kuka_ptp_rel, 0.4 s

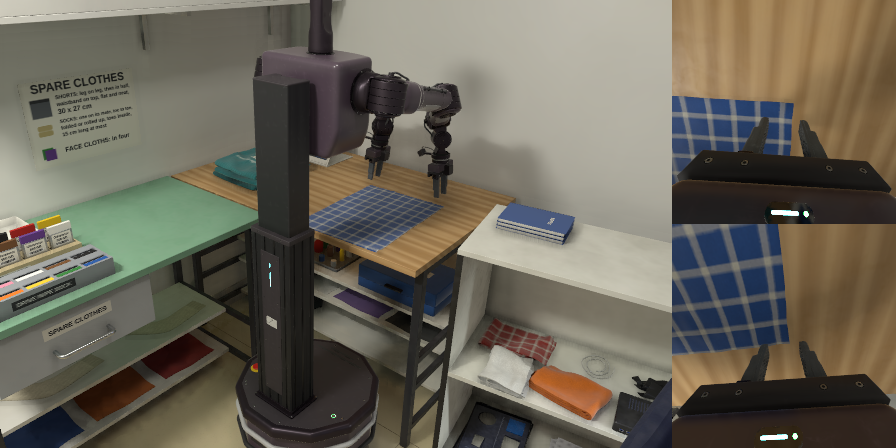R joints 80 6 -117 43 -68 9 42, 594 -139 857, -2 -10 -99, 100 0 -2, 43. L joints 74 14 -98 47 -75 -8 35, 578 158 857, -2 11 -99, 100 0 -2, 43. Torso joints 820. Base. Camera -1178 -1075 1661, 70 57 -43, 64 -77 2

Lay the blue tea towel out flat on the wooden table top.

R: PTP_REL {A1 -3.69, A2 -3.50, A3 -1.63, A4 -7.01, A5 2.10, A6 1.27, A7 -1.86}
L: PTP_REL {A1 -2.49, A2 -2.72, A3 -1.38, A4 -6.50, A5 3.17, A6 0.97, A7 -3.32}
